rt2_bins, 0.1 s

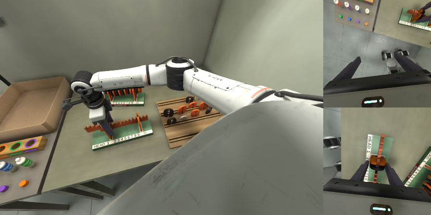R 524 -44 90, 1 0 -100, 94 -35 1, 62. L 360 280 343, 0 0 -100, 0 -100 0, 128. Base. Head -38 49. Camera 131 -48 588, 51 -40 -76, -61 -79 0

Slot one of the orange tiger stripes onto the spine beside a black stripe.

0 128 128 140 128 128 128 131 128 128 128 128 128 128 0 128 128 128 128 128
